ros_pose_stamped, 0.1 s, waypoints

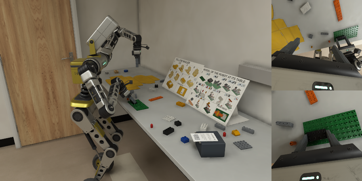R 314 -2 29, 52 31 -80, 49 -87 -1, 62. L 340 216 266, 0 0 -100, 0 -100 0, 110. Base. Camera 550 -1600 644, -12 94 -32, 99 12 -4
right_pose: {position: {x: 0.3143, y: -0.0021, z: 0.0286}, orientation: {x: -0.917, y: -0.241, z: -0.305, w: 0.086}}
right_gripper: {position: 0.0623}
left_pose: {position: {x: 0.3404, y: 0.2160, z: 0.2661}, orientation: {x: 1.000, y: 0.000, z: 0.000, w: 0.000}}
left_gripper: {position: 0.1100}
base: {forward: 0.0000, left: 0.0000, turn_left: 0.000}

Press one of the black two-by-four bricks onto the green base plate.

right_pose: {position: {x: 0.3142, y: -0.0044, z: 0.0278}, orientation: {x: -0.921, y: -0.243, z: -0.296, w: 0.075}}
right_gripper: {position: 0.0744}
left_pose: {position: {x: 0.3409, y: 0.2154, z: 0.2669}, orientation: {x: 1.000, y: 0.000, z: 0.000, w: 0.000}}
base: {forward: 0.0001, left: -0.0001, turn_left: -0.001}
